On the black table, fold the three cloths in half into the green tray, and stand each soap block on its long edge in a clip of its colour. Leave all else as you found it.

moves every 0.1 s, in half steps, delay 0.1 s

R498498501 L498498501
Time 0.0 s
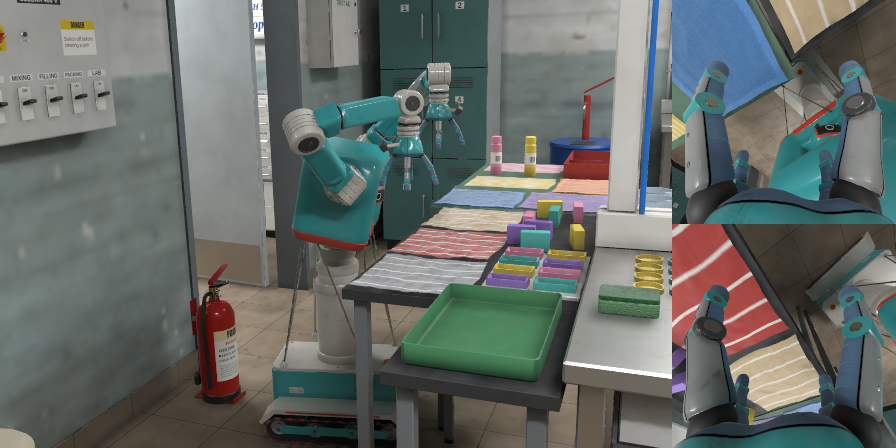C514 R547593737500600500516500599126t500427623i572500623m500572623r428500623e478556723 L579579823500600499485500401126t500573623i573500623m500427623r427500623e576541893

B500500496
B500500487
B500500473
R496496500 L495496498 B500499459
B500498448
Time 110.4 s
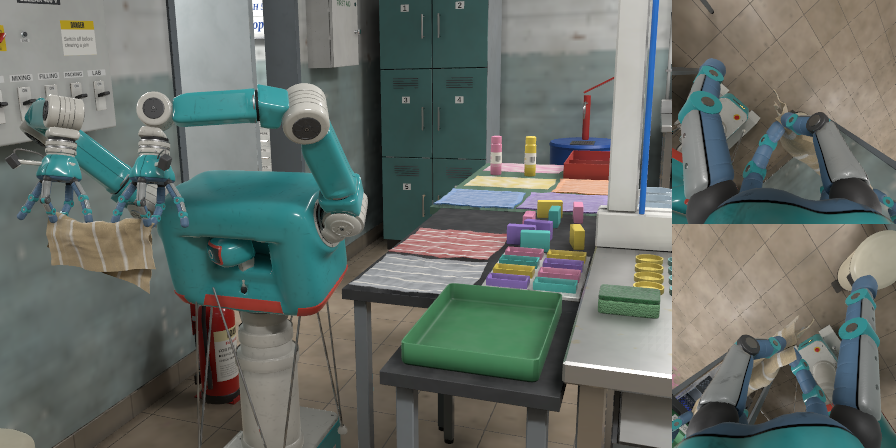C514 R356581601491595470526531592001t500494621i583500619m500508621r425500622e328542684 L408580586491595470474469409000t500505622i575500622m500492622r425500622e485535618

B560499495
B557499495
B553499497
B549499499
B545499499
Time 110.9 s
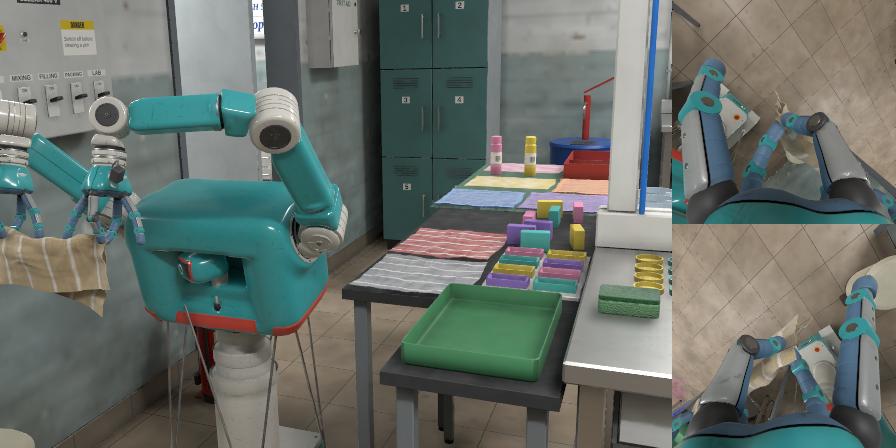C514 R343581574491595471527531591001t500494621i583500619m500508621r425500622e316542655 L396581558491595470473469409000t500505622i575500622m500492622r425500622e473535587

B541499500
B536499501
B531499501
B526499501
B521499502
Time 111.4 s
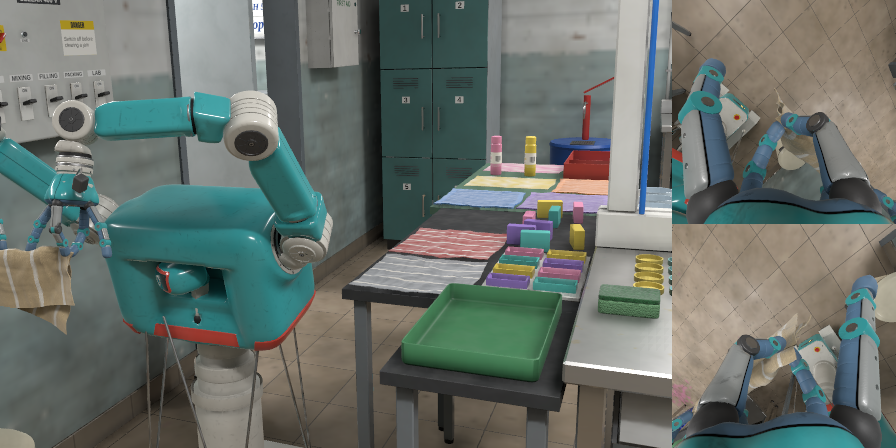C514 R335581556491595471528531591001t500494621i583500619m500508621r425500622e308542636 L387580539491595470472469409000t500505622i575500622m500492622r425500622e464535567

B516499502
B510499502
B505499502
hold
hold
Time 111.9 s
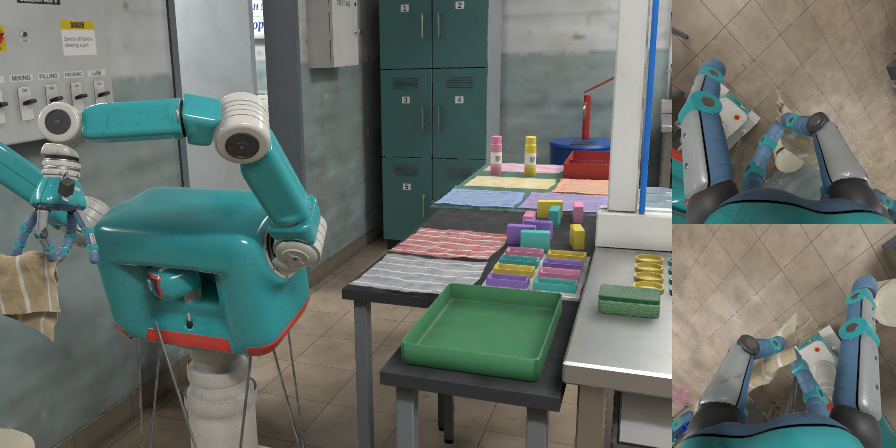C514 R333581550491595471528531591001t500494621i583500619m500508621r425500622e305542629 L385580534491595470472469409000t500505622i575500622m500492622r425500622e461535560

hold
hold
B500500500
hold
hold
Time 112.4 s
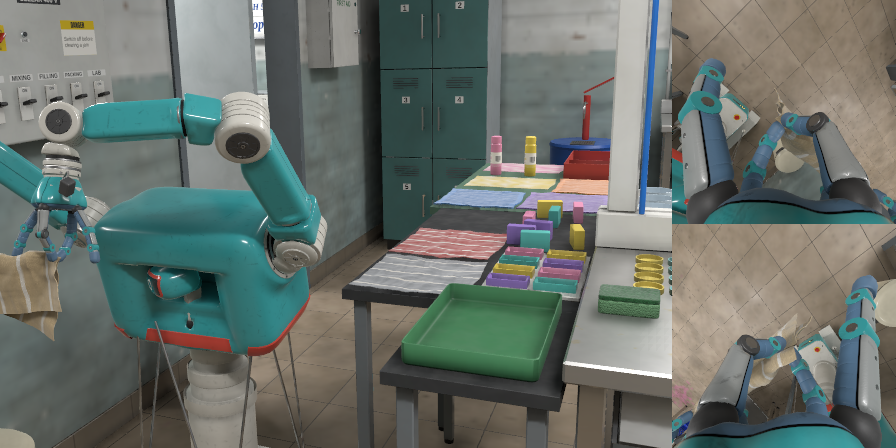C514 R333581550491595470527531591001t500494621i583500619m500508621r425500622e305542629 L385580534491595470472469409000t500505622i575500622m500492622r425500622e461535560

hold
hold
hold
hold
B500500505
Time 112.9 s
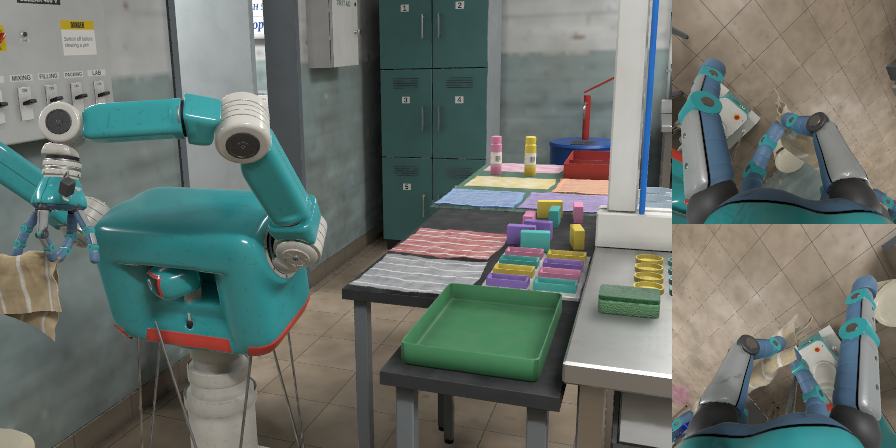C514 R333581550491595471527531591001t500494621i583500619m500508621r425500622e305542629 L385580534491595470472469409000t500505622i575500622m500492622r425500622e461535560

B500500513
B500500523
L503496503 B500501531
R503496501 B500502539
R502498499 B500503546
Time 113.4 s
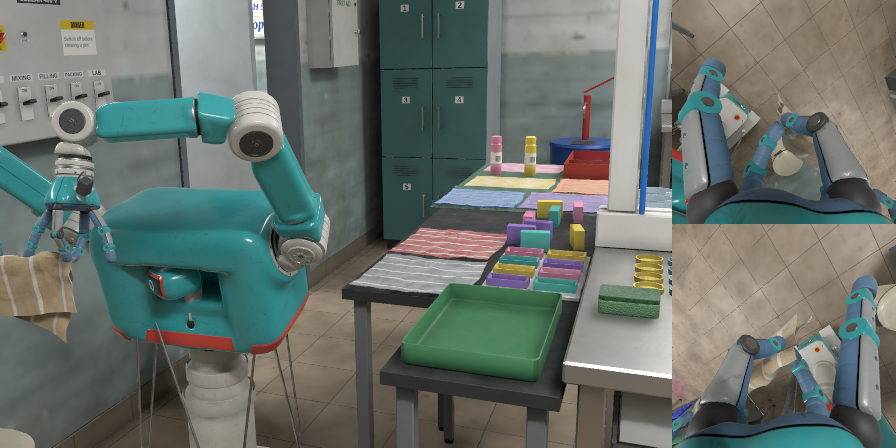C514 R340581544493595470520531593001t500494621i583500619m500508621r425500622e306542622 L394580531493595470479469407000t500505622i575500622m500492622r425500622e466535563

R502498499 B500505553
L502498499 B500507559
R502498499 B500509565
B500511569
B501514573
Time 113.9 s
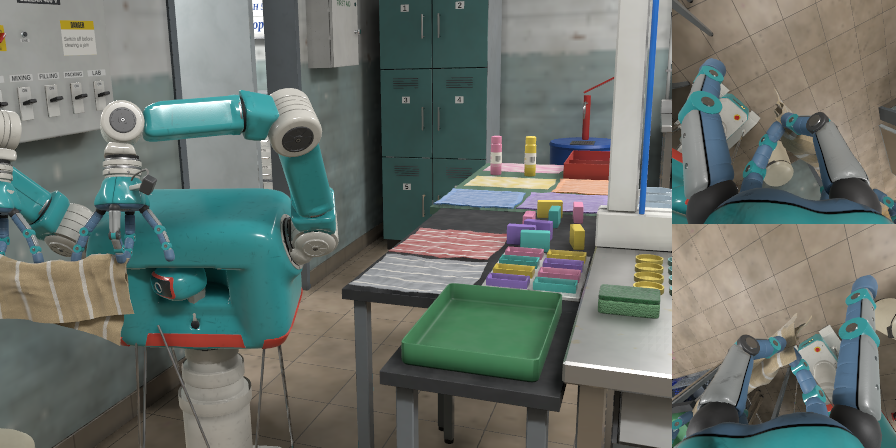C514 R363581528500595469500531595001t500494621i583500619m500508621r425500622e312542598 L418580528500595469500469405000t500505622i575500622m500492622r425500622e481535574

B501516576
R502498499 L502498499 B502519577
B503522580
B504524578
B504527571
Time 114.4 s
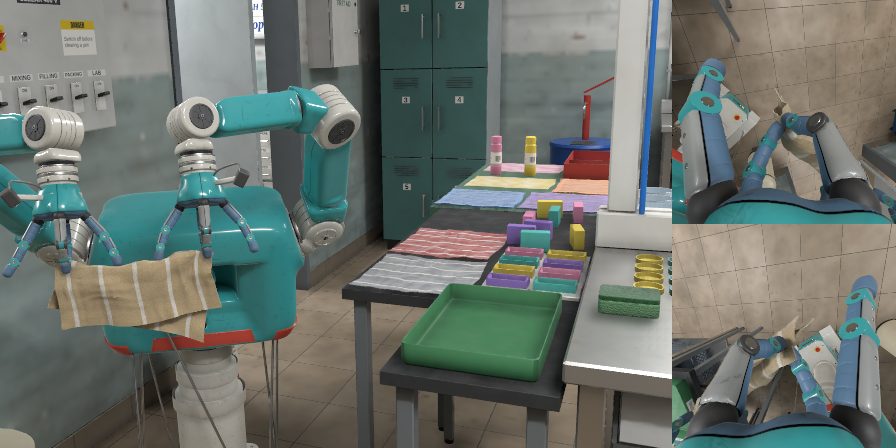C514 R400581515509595471471531590001t500494621i583500619m500508621r425500622e329542567 L452580531509595470529469410000t500505622i575500622m500492622r425500622e498535594

B504530567
B504533562
B503535557
B503538551
B502541545
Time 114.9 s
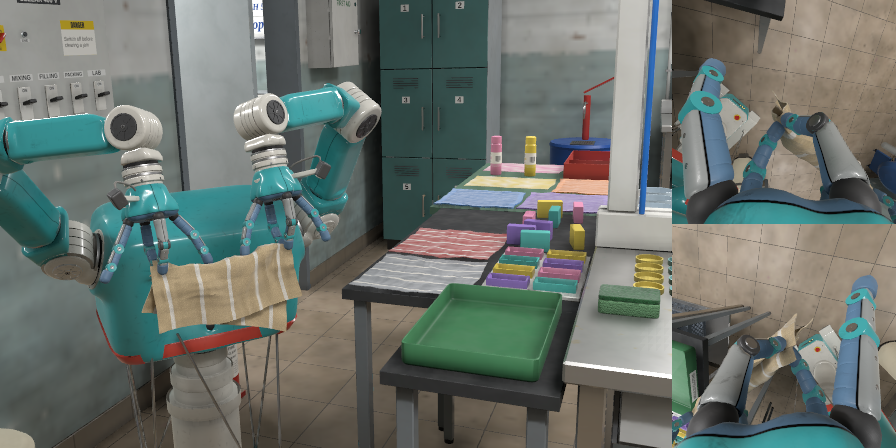C514 R436581511517595474446531579001t500494621i583500619m500508621r425500622e355542540 L482580541517595474553469421000t500505622i575500622m500492622r425500622e508535615

B502543537
B501545530
B501547522
L498498501 B500549517
B500550510
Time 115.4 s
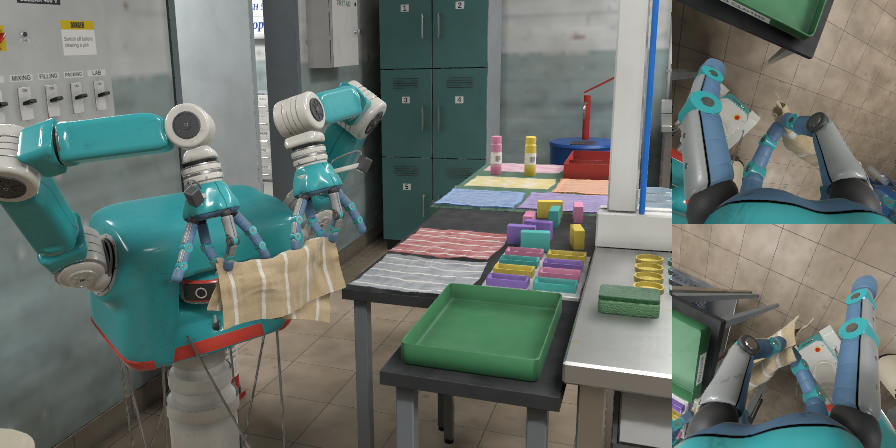C514 R459581513522595478433531568000t500494621i583500619m500508621r425500622e375542527 L498580551522595478566469432000t500505622i575500622m500492622r425500622e511535629

R495496502 B499551504
B499552500
B501552507
B505552522
B510553527
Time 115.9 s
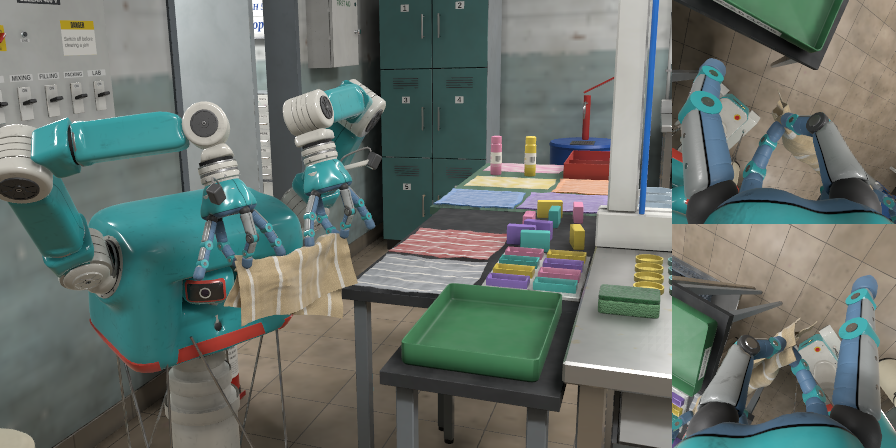C514 R467580514523595479429531564000t500494621i583500619m500508621r425500622e382542523 L504580555523595479570468436000t500505622i575500622m500492622r425500622e512534633

R503500497 B514554535
B518556541
B519558544
B519559544
B517562537
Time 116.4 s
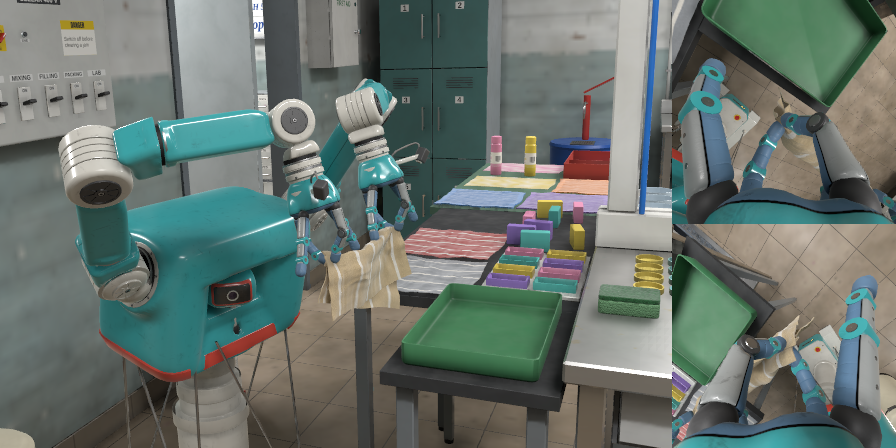C514 R502581519527595485417531546000t500494621i583500619m500508621r425500622e414542509 L528580566527595485583469453000t500505622i575500622m500492622r425500622e518535645

B514564526
B510566513
B504567496
hold
R492494501
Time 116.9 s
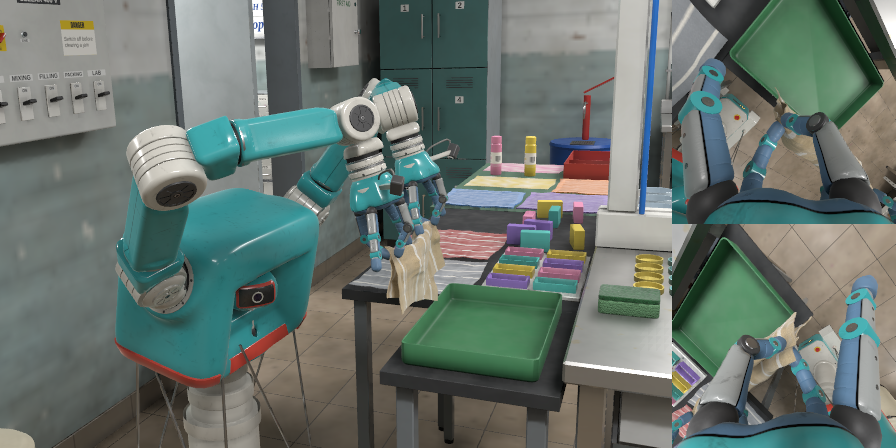C514 R522581523528595488412530536000t500494621i583500619m500508621r425500622e441542503 L543581573528595488588469464000t500505622i575500622m500492622r425500622e522535652

hold
hold
hold
hold
hold
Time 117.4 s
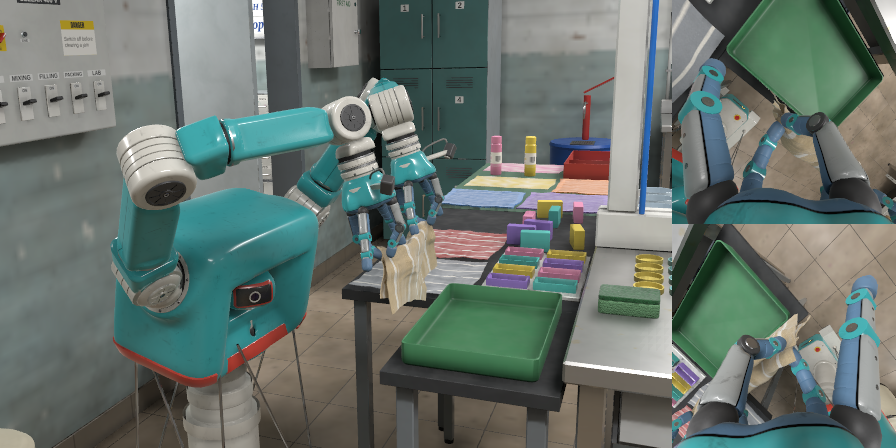C514 R520581523528595488412531536000t500494621i583500619m500508621r425500622e438542503 L542580574529595488588469464000t500505622i575500622m500492622r425500622e523535651

hold
hold
B500500500
R504500505 L504498505
L509502500
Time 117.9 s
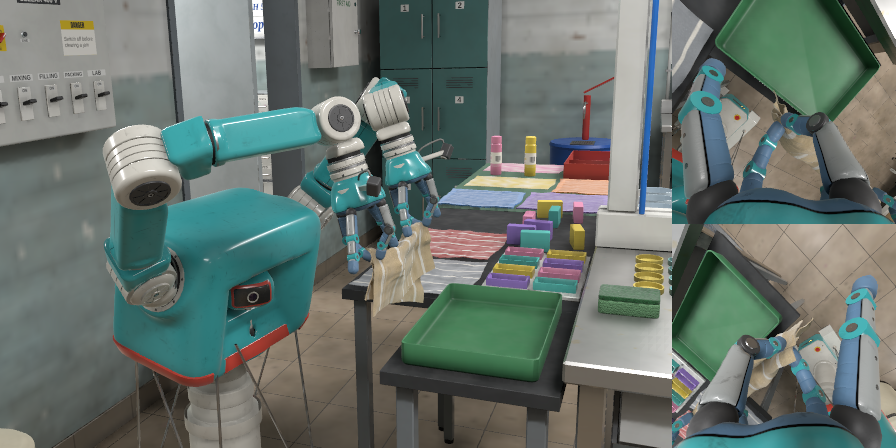C514 R515580519528595486415531541000t500494621i583500619m500508621r425500622e434542503 L539580567528595486585469458000t500505622i575500622m500492622r425500622e524534647

R503496503500498500500 L499496507500498500500
R496492506 L493494505
R493498499500502500500 L494496496500502500500
R494498496 L498498495
hold
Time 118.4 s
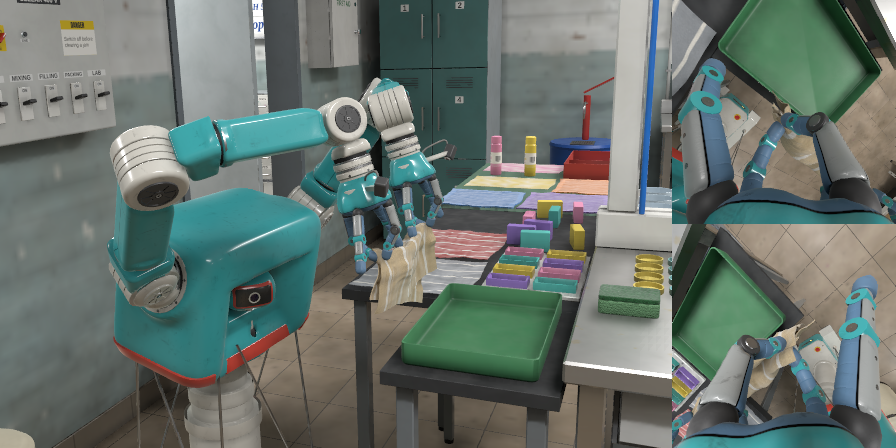C514 R517581520528595487414531540000t500494621i583500619m500508621r425500622e436542503 L540580569528595487586469460000t500505622i575500622m500492622r425500622e524535648

hold
L498498501
hold
R497498499
hold
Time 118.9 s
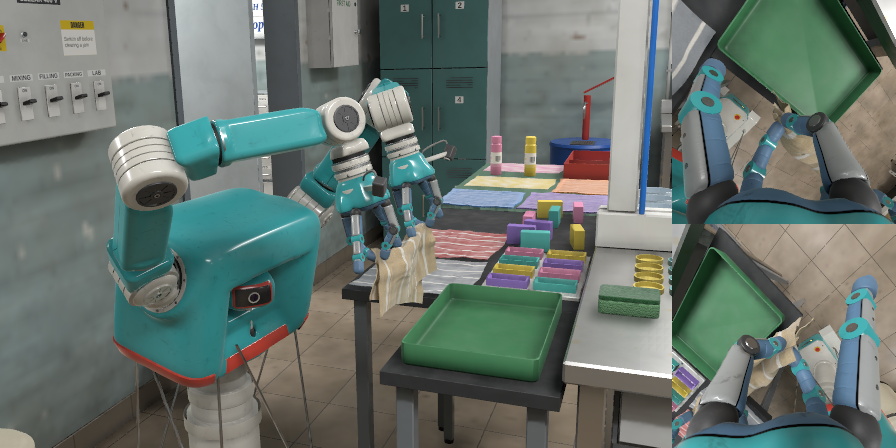C514 R517581520528595487414531540000t500494621i583500619m500508621r425500622e435542503 L540580569528595487586469460000t500505622i575500622m500492622r425500622e524535648

hold
hold
hold
hold
hold
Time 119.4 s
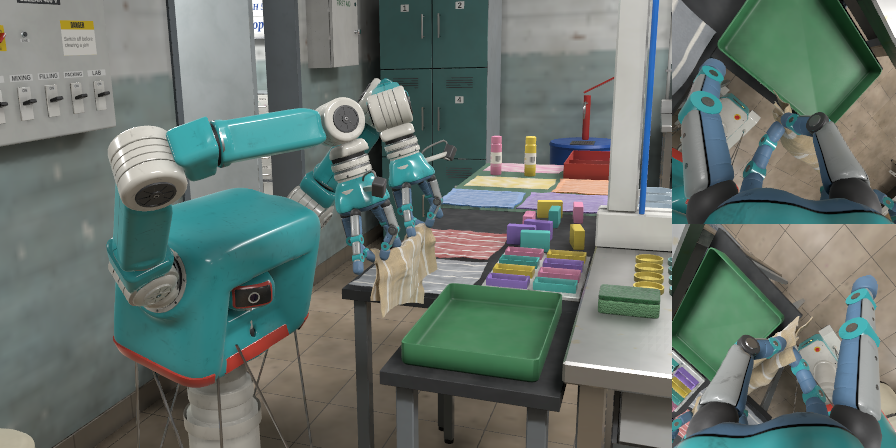C514 R517581520528595487414531540000t500494621i583500619m500508621r425500622e435542503 L540580569528595487586469460000t500505622i575500622m500492622r425500622e524535648

hold
hold
hold
R499496503
hold
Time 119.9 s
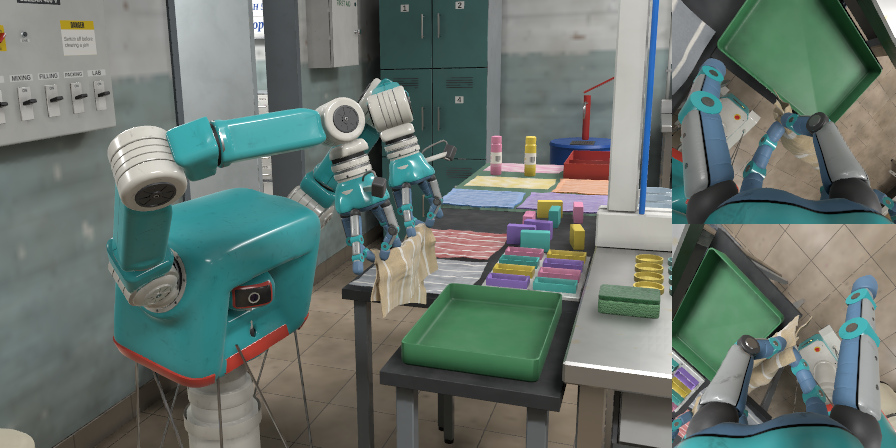C514 R517581520528595487414531540000t500494621i583500619m500508621r425500622e435542503 L540580569528595487586469460000t500505622i575500622m500492622r425500622e524535648

hold
hold
hold
hold
hold
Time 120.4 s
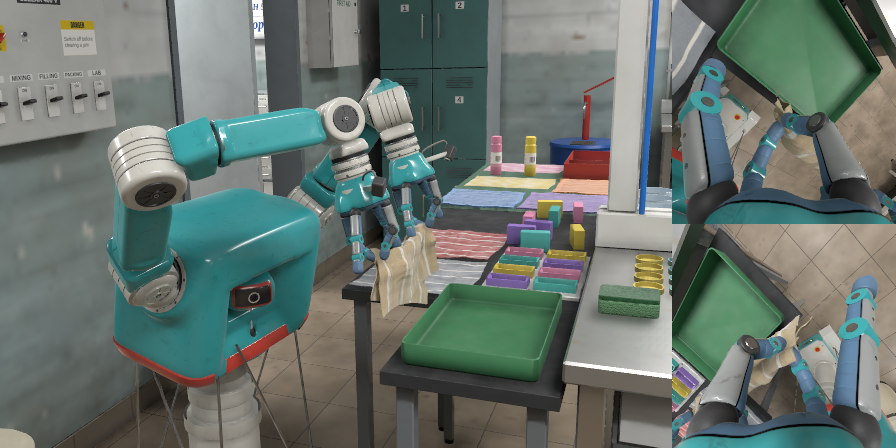C514 R517581520528595487414531540000t500494621i583500619m500508621r425500622e435542503 L540580569528595487586469460000t500505622i575500622m500492622r425500622e524535648

hold
hold
hold
hold
R501498502 L499496503
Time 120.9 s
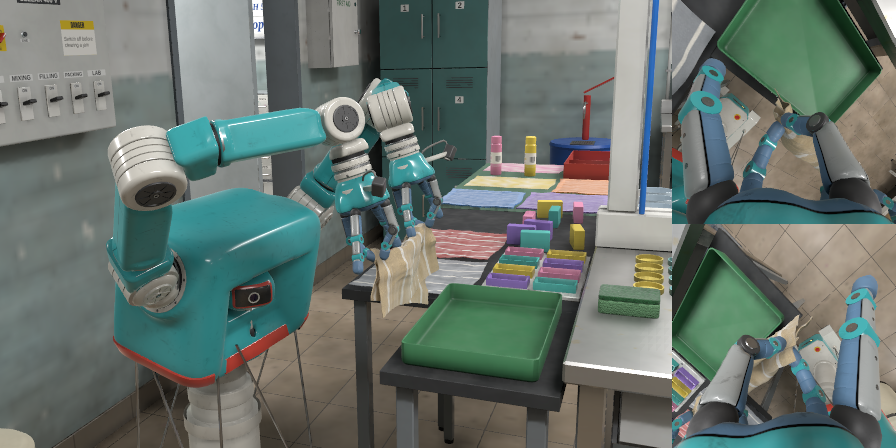C514 R517581520528595487414531540000t500494621i583500619m500508621r425500622e435542503 L540580569528595487586469460000t500505622i575500622m500492622r425500622e524535648

R506496504 L504496505
R512494508499500498500 L512496508499500498500
R523494514 L522494515
R531494517498498496500 L530492518498498496500
R537492521 L536492522
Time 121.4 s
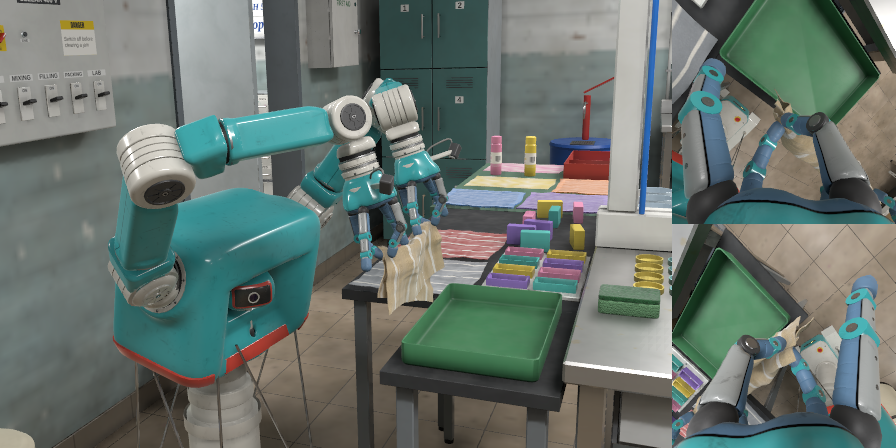C514 R521580522529595487414532540000t500494621i583500619m500508621r425500622e438541504 L544580571529595487586468460000t500505622i575500622m500492622r425500622e525535650

R539490520498498496500 L536492522498498496500
R539490520 L536492522
R539492520498498496500 L537492519498498496500
R538492518498500496500 L538492518498498496500
R540494515498500495500 L540492515498500496500
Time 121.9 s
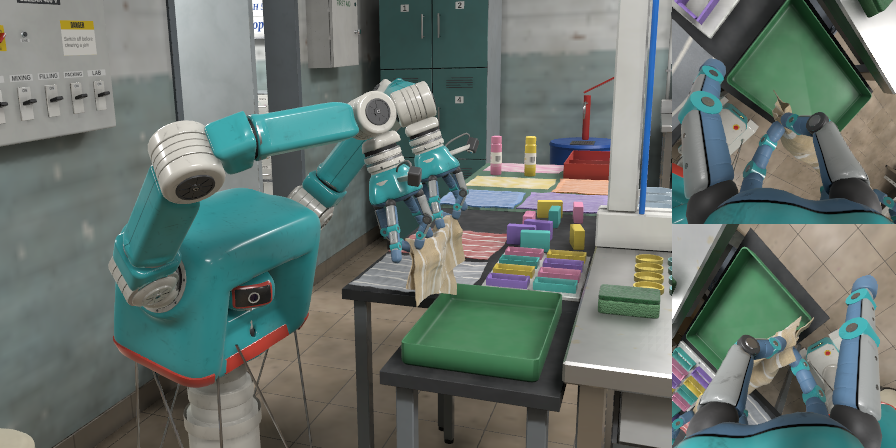C514 R532579527532594486414535538000t500494621i583500619m500508621r425500622e447541510 L554579577532594486586465462000t500505622i575500622m500492622r425500622e529536655

R542494512 L539494514498500496500
R543494509498498496500 L539494509498498496500
R544496505498498496500 L542496506498498496500
R544498500499500494500 L542498501498500495500
R544500496499500494500 L541500495
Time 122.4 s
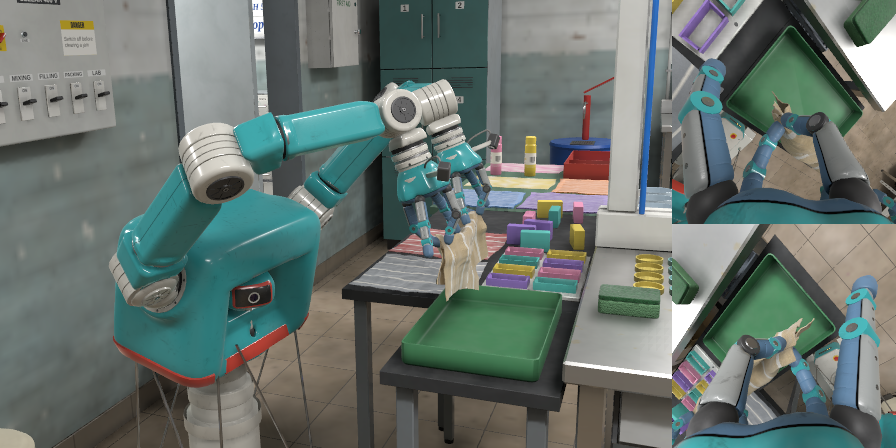C514 R544578529535593485415538537000t500494621i583500619m500508621r425500622e457543516 L566578579535592485585462463000t500505622i575500622m500492622r425500622e532538657

R542500492498500495500 L542500490498500496500
R540502487 L540502487500500496500
R539502485498500496500 L539504485498500495500
R538506483498500495500 L538506483
R539506485 L537508484498500496500
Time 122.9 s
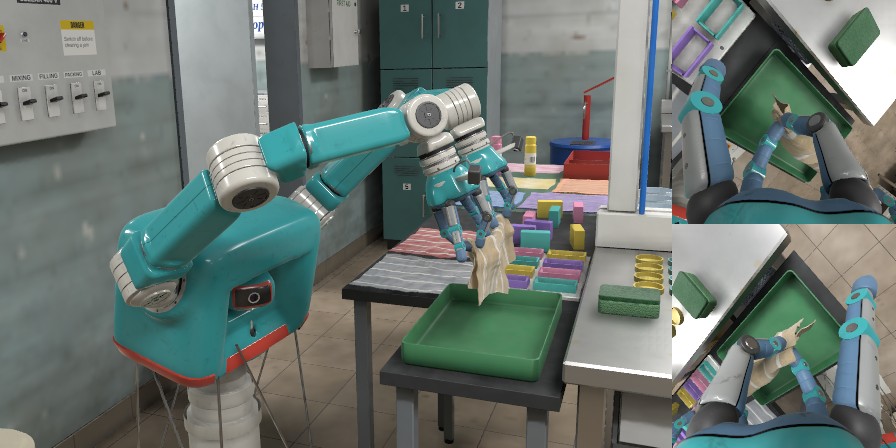C514 R556579526538591484417542536000t500494621i583500619m500508621r425500622e465548521 L577579576538591483583458464000t500505622i575500622m500492622r425500622e535542653

R535508485498500496500 L533508486498500496500
R532508488498500496500 L529508487498500496500
R526510489 L526510489498500496500
R525512491499500498500 L524512490
R523514492 L522514490499500498500
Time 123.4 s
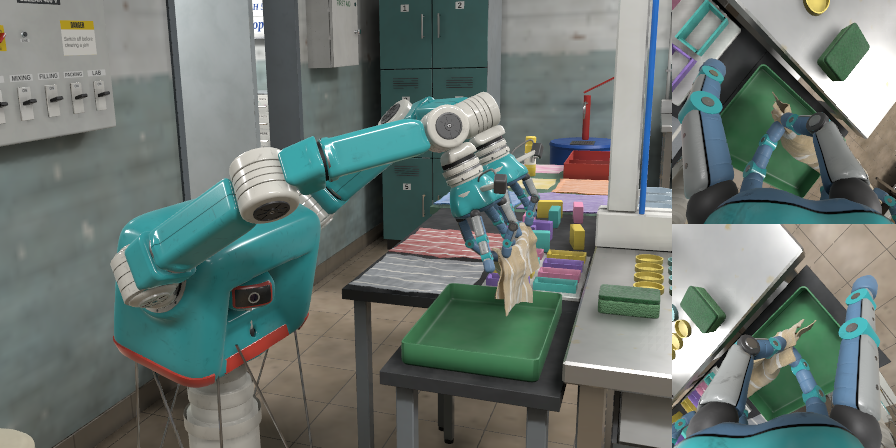C514 R565583522540590483418544536000t500494621i583500619m500508621r425500622e473553525 L586583572541590482582456464000t500505622i575500622m500492622r425500622e537546648

R518514492499500498500 L518514492499500498500
R515512494 L515512494
R513510494499500498500 L513510494
R512510497 L509510496
R507506497 L507506497499500498500
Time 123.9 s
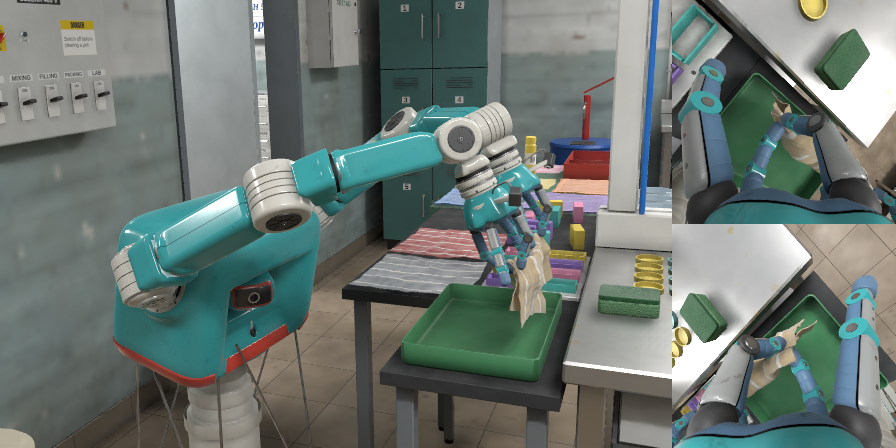C514 R570587520541589482418545536000t500494621i583500619m500508621r425500622e477558528 L591587570541589482582455464000t500505622i575500622m500492622r425500622e539550644

R504500498 L504502498
R502498499 L503500501
hold
R498498501
L498496501
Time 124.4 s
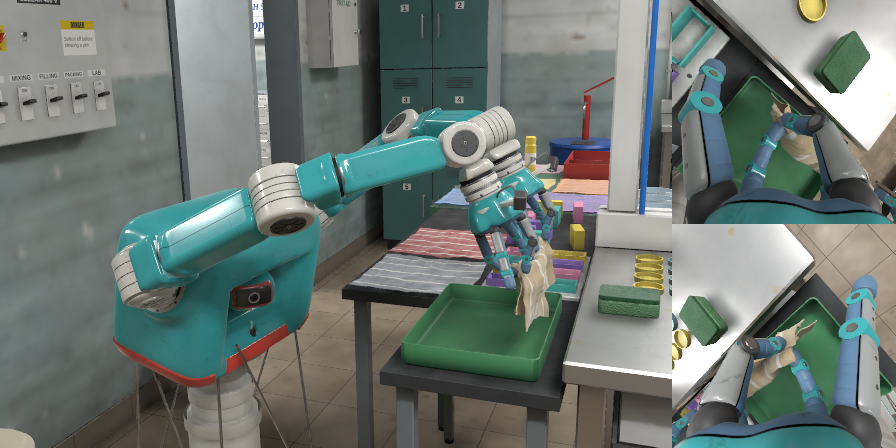C514 R571588519541589482418545536000t500494621i583500619m500508621r425500622e479560529 L592588569542589482582454465000t500505622i575500622m500492622r425500622e539551644

hold
hold
hold
R498498501 L496498502
R496502502 L495502502e496494502
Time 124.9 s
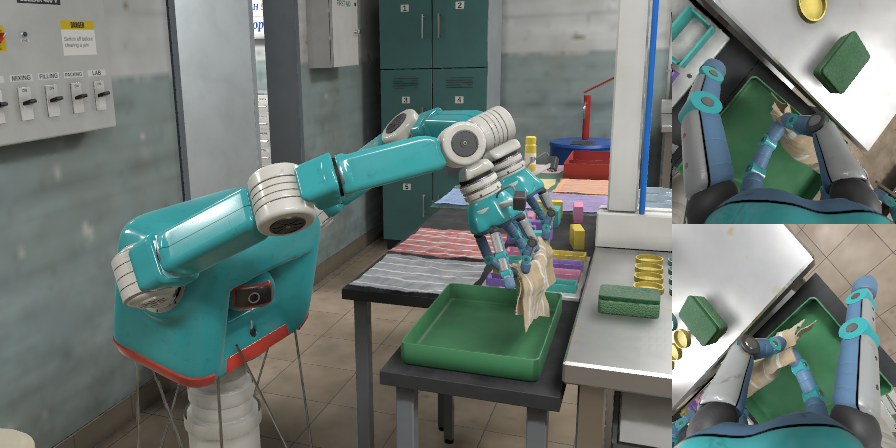C514 R571588519541589482418545536000t500494621i583500619m500508621r425500622e479560529 L592588569542589482582454465000t500505622i575500622m500492622r425500622e539551643

R493506503 L493504503
R489508505 L491508504
R489510505 L489510505
R489512505 L489510505
R489512505 L489510505
